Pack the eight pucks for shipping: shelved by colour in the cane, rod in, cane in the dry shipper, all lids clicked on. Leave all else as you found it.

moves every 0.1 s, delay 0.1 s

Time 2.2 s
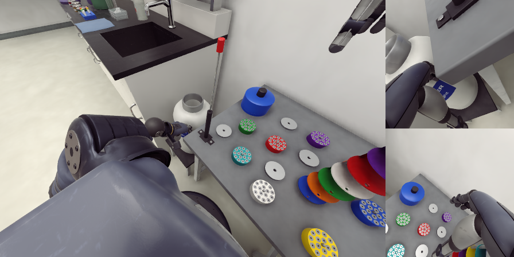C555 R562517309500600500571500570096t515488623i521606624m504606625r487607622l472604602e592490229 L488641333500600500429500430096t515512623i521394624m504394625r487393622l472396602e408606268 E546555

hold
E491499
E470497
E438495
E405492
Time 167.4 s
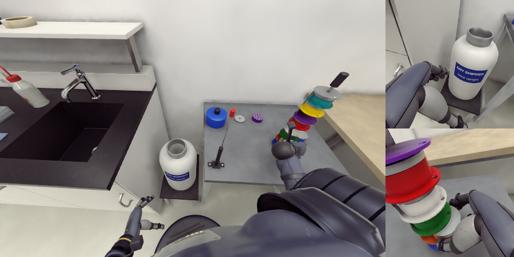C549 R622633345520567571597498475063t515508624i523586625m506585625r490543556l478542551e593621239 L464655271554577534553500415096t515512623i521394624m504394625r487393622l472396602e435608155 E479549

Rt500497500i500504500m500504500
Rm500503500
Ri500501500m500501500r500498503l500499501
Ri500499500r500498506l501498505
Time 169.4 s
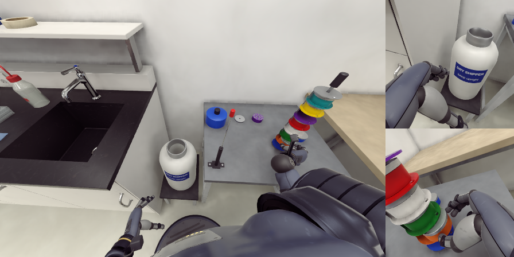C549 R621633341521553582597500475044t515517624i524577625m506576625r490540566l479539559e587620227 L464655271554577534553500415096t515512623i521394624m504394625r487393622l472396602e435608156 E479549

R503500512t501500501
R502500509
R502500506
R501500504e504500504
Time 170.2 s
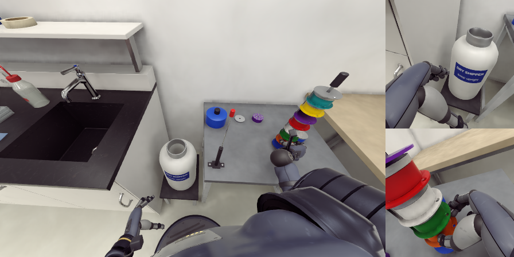C549 R622633346521553582597500475045t515517625i524576626m506576625r490540566l479539559e589621233 L464655271554577534553500415096t515512623i521394624m504394625r487393622l472396602e435608155 E479549

R495500487t500501499
R487500484499501500500
R477501486497502500500t500496500i500504500m500504500e487503492
R464502497494503501500t500487500i500512500m500512500e490508510
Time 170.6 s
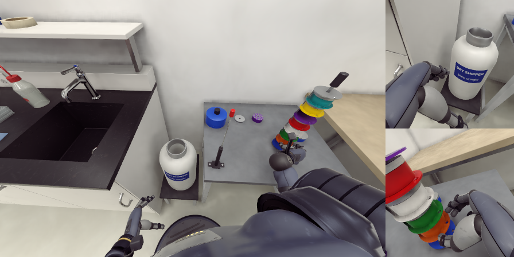C549 R619634340522554581597500474044t515518624i524576626m506576625r490540566l479539559e587621229 L464655271554577534553500415096t515512623i521394624m504394625r487393622l472396602e435608156 E479549

R455502510491504501500t500482500i500518500m500518500e488515530
R455502522488503502500m500514500e485518546
R460502530486501502500e484516555
R468501538484498502500e487511562
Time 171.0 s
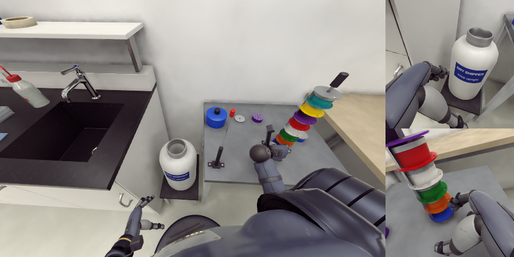C549 R601635345524566571595498470078t515501624i524594626m506593625r490540566l479539559e581627239 L464655271554577534553500415096t515512623i521394624m504394625r487393622l472396602e435608155 E479549

R475501544482495503500e490505566
R481500550480493504500e492498570
R485499555479491504500e493490572
R487499557479491504500e492483571
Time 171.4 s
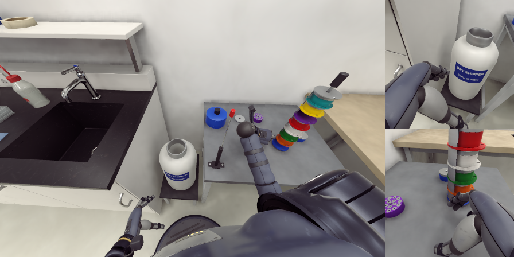C549 R590636364517584552598494479081t515499624i524594626m506594625r490540566l479539559e575629268 L464655271554577534553500415096t515512623i521394624m504394625r487393622l472396602e435608155 E479549

R487499557479491504500e489476569
R487499557479490504500e486470568
R488499557479490503500e483463565
R489500552481491503500e482459558
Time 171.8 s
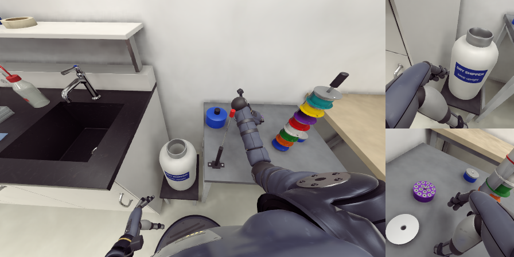C549 R584637387507597524600494494081t515499624i524595626m506594625r490540566l479539559e570619298 L464655271554577534553500416096t515512623i521394624m504394625r487393622l472396602e435608155 E479549

R490500546484493503500
R492500534488495503500
R494500523493496502500
R496500512497498501500
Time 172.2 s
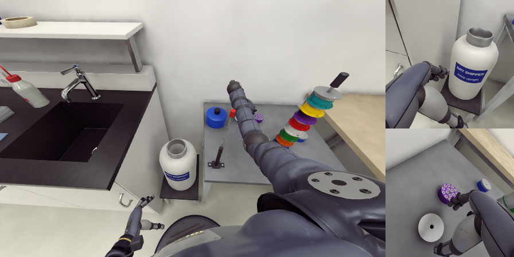C549 R580637403502600501600498505081t515499624i524595626m506594625r490540566l479539559e562601320 L464655271554577534553500416096t515512623i521394624m504394625r487393622l472396602e435608155 E479549

hold
hold
hold
R500505500
